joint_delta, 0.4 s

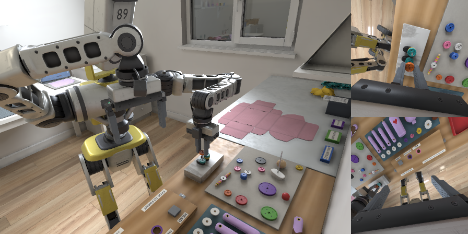R joints 129 17 -98 84 -53 98 -113, 402 -36 1106, 0 0 -100, 0 -100 0, 110. L joints 74 67 -72 136 -92 97 -4, 306 230 874, 0 0 -100, 95 31 0, 23. Torso joints 327. Base. Camera 847 -198 1369, -77 45 -45, 53 85 -6

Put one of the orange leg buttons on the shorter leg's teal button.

L460502475498444467494478 B500500500
